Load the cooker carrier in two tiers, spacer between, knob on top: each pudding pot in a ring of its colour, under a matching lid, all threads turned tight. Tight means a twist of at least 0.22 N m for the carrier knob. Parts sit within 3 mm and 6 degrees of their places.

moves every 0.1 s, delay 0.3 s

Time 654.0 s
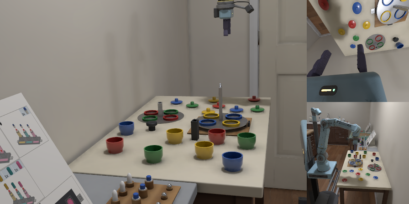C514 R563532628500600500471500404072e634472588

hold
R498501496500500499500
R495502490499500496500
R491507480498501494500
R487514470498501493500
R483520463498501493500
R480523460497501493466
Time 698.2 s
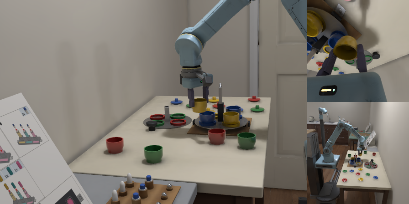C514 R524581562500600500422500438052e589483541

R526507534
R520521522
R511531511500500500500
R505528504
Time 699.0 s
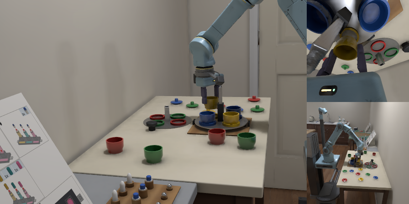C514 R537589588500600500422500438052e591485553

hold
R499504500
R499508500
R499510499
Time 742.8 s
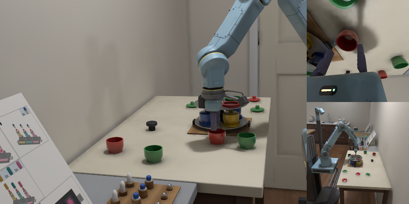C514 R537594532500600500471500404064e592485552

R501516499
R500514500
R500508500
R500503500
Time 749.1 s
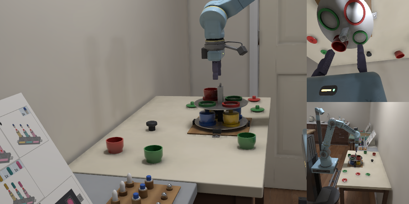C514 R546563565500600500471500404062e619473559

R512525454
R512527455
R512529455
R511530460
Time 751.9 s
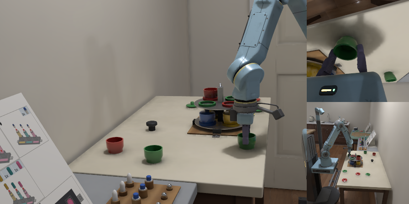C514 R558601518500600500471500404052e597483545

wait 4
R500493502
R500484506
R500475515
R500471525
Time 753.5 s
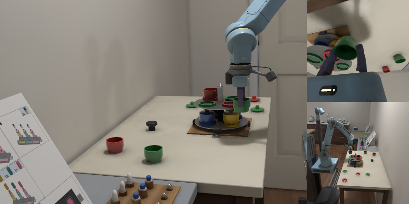C514 R559575545500600500471500404052e624472556

R500485548
R501496547
R501514537
R500527524
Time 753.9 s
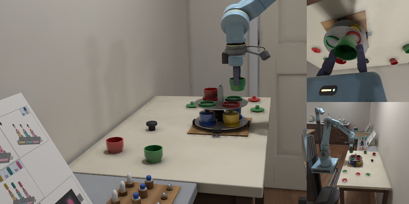C514 R559564565500600500471500404052e630471557

R500527511
R500519504
R501509500
hold
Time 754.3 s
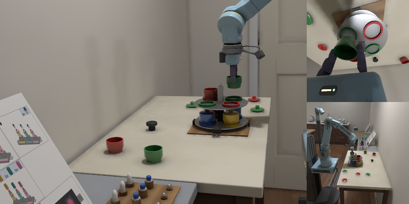C514 R559571579500600500471500404052e624472562

hold
hold
R499503500
R499506500
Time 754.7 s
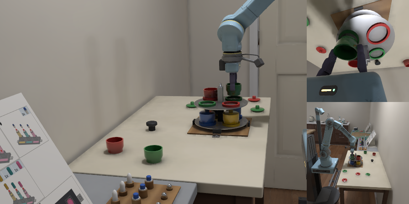C514 R560574579500600500471500404052e623473563

R499509501
R500509500
R500508500
R500505500
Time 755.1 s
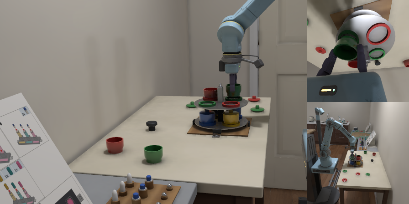C514 R559575579500600500471500404052e622473563

hold
hold
R500500500
hold
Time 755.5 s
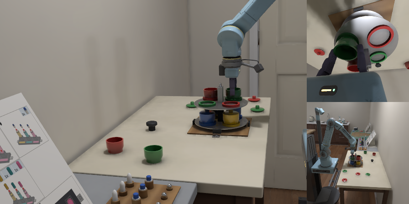C514 R559579579500600500471500404052e620474564

R500500500500500500510
R500500500500500500509
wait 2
R500498500
R500489499500501500500
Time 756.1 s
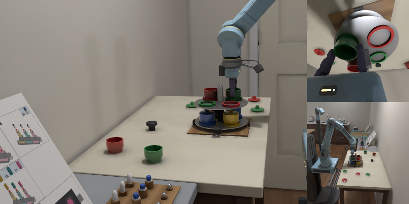C514 R559579579500600500471500404061e620474564

R498477498
R493464497500502500500
R485458497500502500503
R470466495500502500500
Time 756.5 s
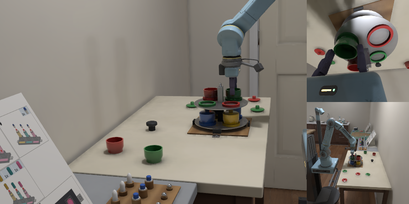C514 R559576579500600500470500404061e623473563

R456479493500502500500
R448495492499502499500
R447506491499502500500
R447514491500502500500
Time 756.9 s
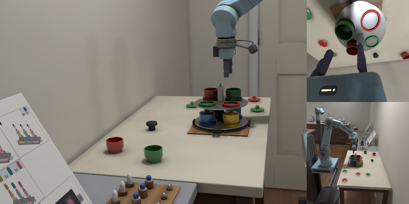C514 R550560577499600501468500405064e620473562

R448517491500502500500
R450520492500503501500e454526508
R450523493
R451524492500502501500
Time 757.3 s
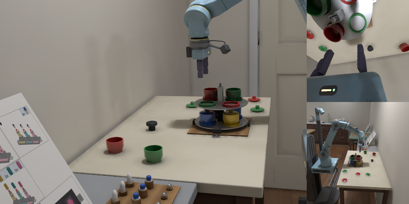C514 R527563574501600500465500406064e600482567

R451525492500503500500
R452526492
R452527492500502501500
R452528492500503501500
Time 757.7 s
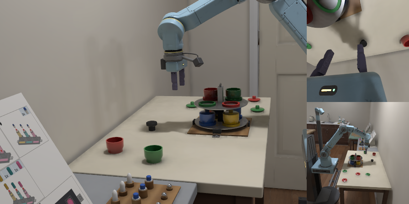C514 R505573571500600500461500408064e580496568

R453528493
R458526493500502501500
R464523494500502501500
R473517496500502501500
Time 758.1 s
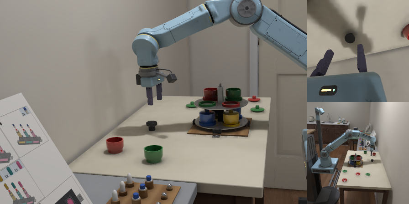C514 R484584567500600500458500409064e562516566

R482513497500502500500
R491506499
hold
hold
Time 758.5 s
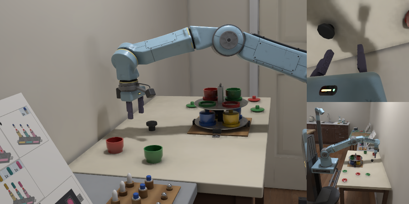C514 R471593565500600500456500410064e553532563

hold
B500501500
B500507500
B500520500
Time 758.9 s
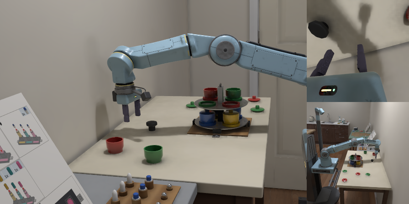C514 R469594565500600500455500411064e551537562

B500534500
B500546500
B500553500
B500556499
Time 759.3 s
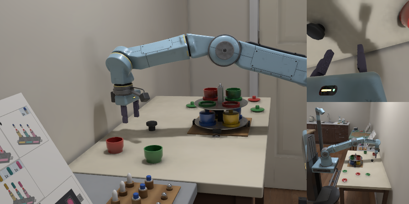C514 R467594558500600500455500411064e548537554

B500554499
B500547500
B500536500
B500522500
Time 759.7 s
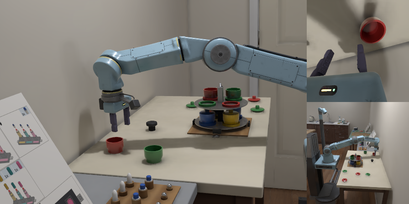C514 R460594535500600500455500411064e541537532

hold
hold
hold
hold
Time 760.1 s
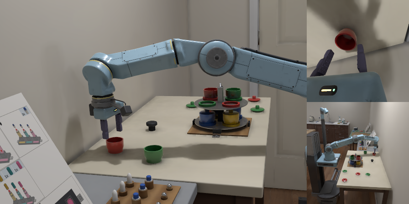C514 R456594524500600500455500411064e538537521

hold
hold
R502505498
R505510496
R504513497
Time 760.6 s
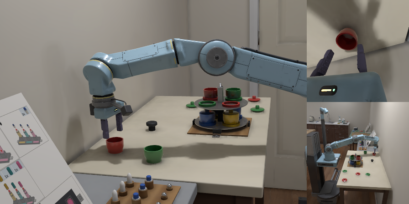C514 R457594525500600500455500411064e538537522

R502515499
R500514500
R500509500
hold
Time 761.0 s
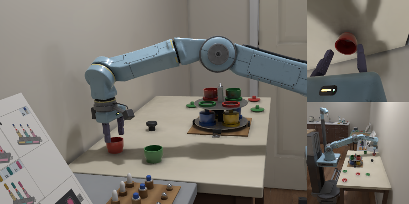C514 R458599524500600500455500411064e539535522

R500501500
hold
R500500500500500500460
R500500500500500500460
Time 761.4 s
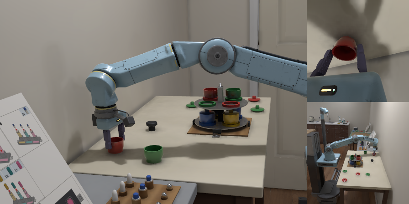C514 R458602524500600500455500411064e539536522

R500500500500500500460
R500500500500500500460
R500500500500500500490
R500500500500500500490
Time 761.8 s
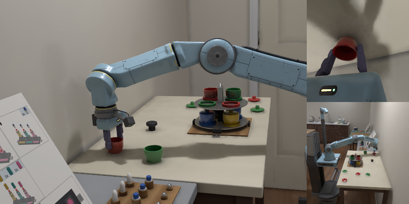C514 R458602524500600500455500411054e539536522

R500500500500500500490
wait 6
R500500501
hold
hold
hold
R503493501500501500500
R508486503500503500500
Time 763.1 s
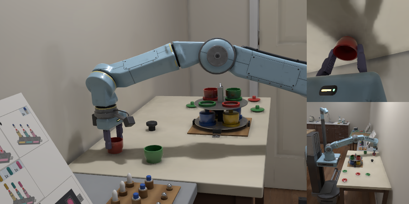C514 R458602524500600500455500411053e539536522

R518480508500504500500
R529479513500504500500
R539478517500504500500
R544479518500504500500
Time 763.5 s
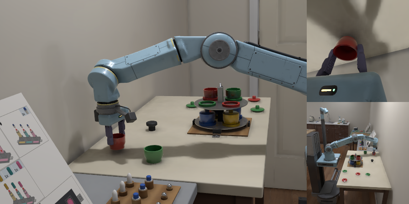C514 R462597525500600500452500413053e542528524

R546481519500504499500
R547481520500504499500
R547482520500504499500
R548483520500504499500
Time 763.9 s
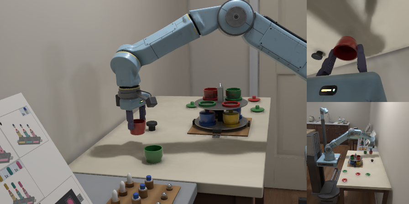C514 R478589532499600500447500415053e553511528

R547484520500504500500
R547484520500504500500
R548485521500504499500
R547486520500505499500
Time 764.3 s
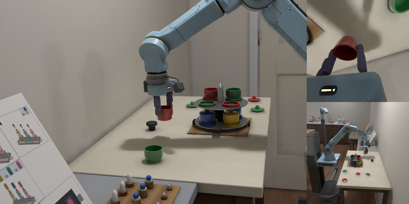C514 R501580542499600500441499419053e574491531

R547487520500505499500
R548487520500504499500
R548489521500504500500
R548491521500504500500
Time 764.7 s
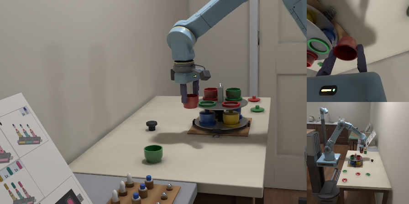C514 R522574550500600500435500424053e591481531

R545496519500504499500
R539502517500504499500
R525508511500504500500
R513510506501503500500
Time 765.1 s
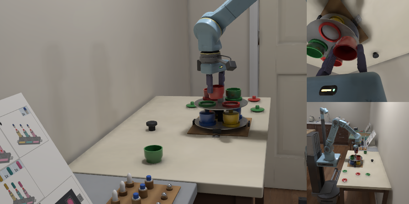C514 R543570559500600500430499428053e606475529

R505508502
hold
hold
hold
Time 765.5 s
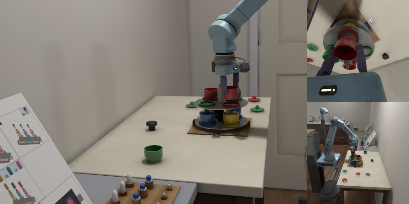C514 R551574562500600500427500431053e609474529

R500504500
R500508500
R500510500
R500509500500501500500
R500507500
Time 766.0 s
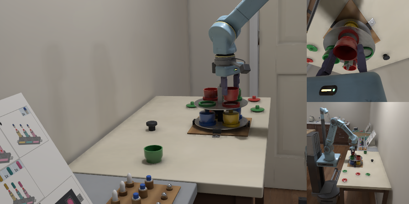C514 R551575562500600500428500431053e608474530

R500505500
R500503500
hold
hold
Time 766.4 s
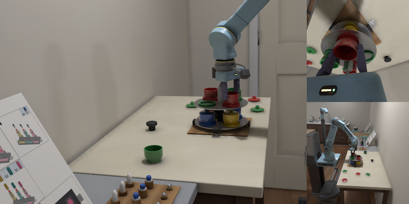C514 R551579562500600500427500432053e606475531

R500500500500500500510
R500500500500500500509
hold
hold
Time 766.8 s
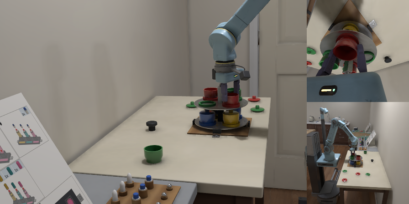C514 R551579562500600500427500432053e606475531

R500498500
R500489500
R497480497500499500500
R486480485500495500500
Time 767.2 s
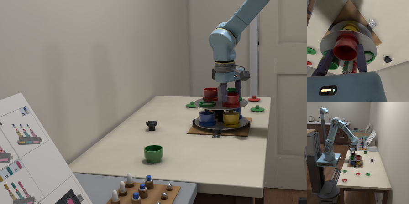C514 R551579562500600500427500432062e606475531

R473486473500491500500
R466496466500488500500
R465503464500486500500
R465506463499485500500
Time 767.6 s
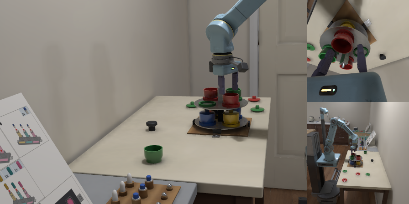C514 R544571556500600501432500427062e607474528

R465507463499485500500
R465509464500485500500e473511501
R465510464500485500500
R465510464500486500500
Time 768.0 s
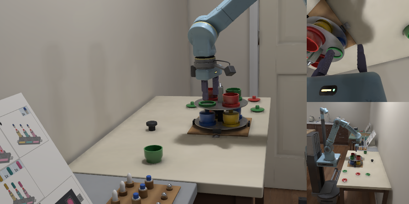C514 R529573540500600500450500413062e597478527

R465511464500486501500
R465512464500485501500
R466513465500485500500
R467515465500485500500
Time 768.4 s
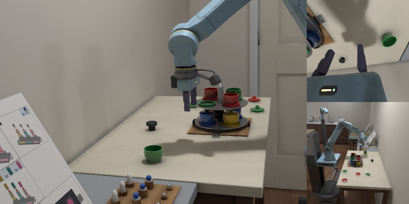C514 R513578524500600500470500405062e584484526

R467518466499485500500
R471521470499485500500
R477523476500486501500
R486520485500487501500
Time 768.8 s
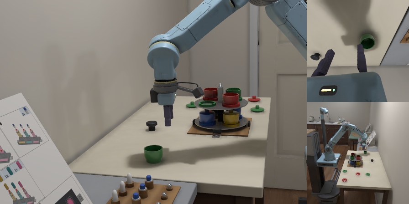C514 R498585509501600500493500400062e569493522

R493515494500490500500
R498508499500494500500
R499502499500498501500
hold
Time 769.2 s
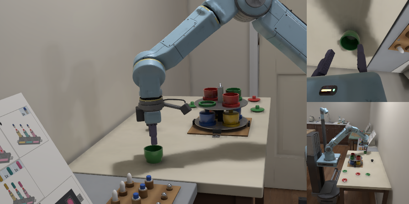C514 R492593502501600500511500401062e561500520

hold
R501504499
R502507497
R502512497
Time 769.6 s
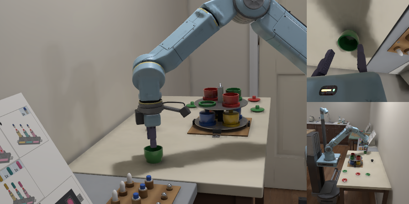C514 R491594502500600500514500401062e560501520

R501515499
R500514500
R499509500
hold
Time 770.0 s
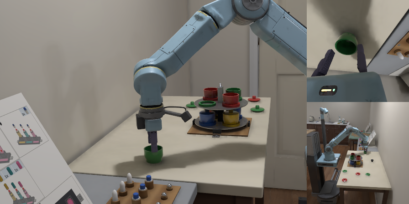C514 R492599501500600500514500401062e559503519

R500501501
R500500501500500500460
R500500500500500500460
R500500500500500500460
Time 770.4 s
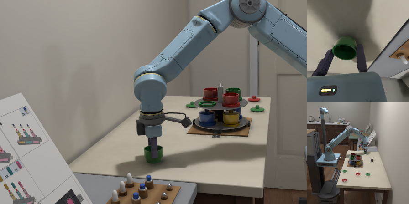C514 R492601501500600500514500401062e558504519

hold
hold
hold
R500500500500500500460
R500500500500500500490
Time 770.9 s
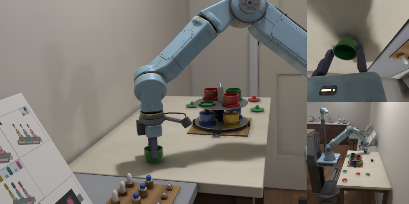C514 R492601501500600500514500401061e558504519

R500500500500500500490
R500500500500500500490
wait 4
R501493500
R502485503500499500500
R508478512
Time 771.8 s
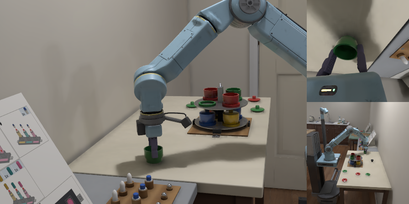C514 R492601501500600500514500401052e558504519

R515475521500499500500
R521475529
R524477535500499499500
R526481537500498499500
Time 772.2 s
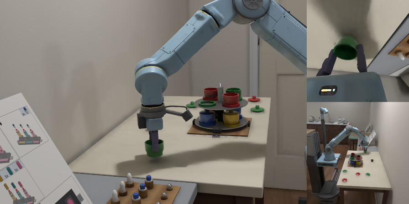C514 R493596503500600500515500401052e561501520

R526484538
R527485539500499500500
R527486539500499500500
R527487539500499500500e527487516
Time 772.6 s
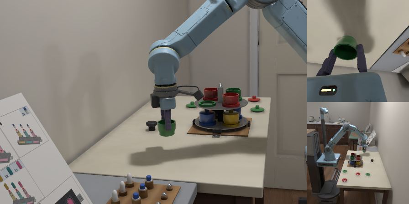C514 R505585519500600500517500401052e576489529

R527488539500498499500
R527488539
R527489539500499500500
R527490540500499500500
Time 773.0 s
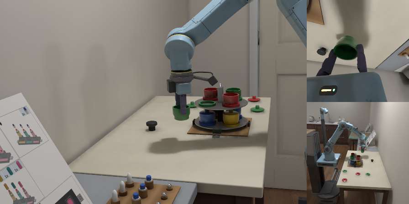C514 R517579537500600500519500402052e588483535

R527491539
R525493536500499500500
R522497532
R515502522500499499500
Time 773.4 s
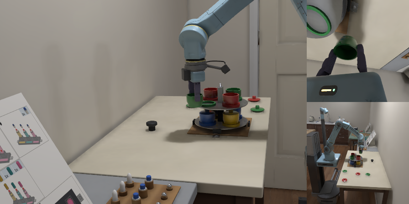C514 R529574554500600500521500402052e599479538

R509505513
R504504506501499500500
hold
hold
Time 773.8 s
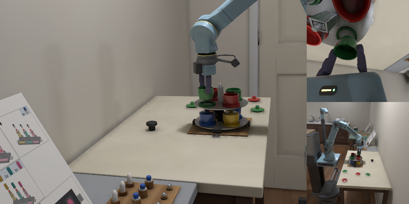C514 R538574566500600499522499402052e602479541

hold
R499503498
R498506497
R499509498
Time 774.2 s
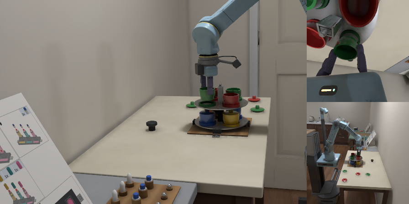C514 R538574567500600500523500403052e603479541

R500509500
R500508500
R499505500
R500502500
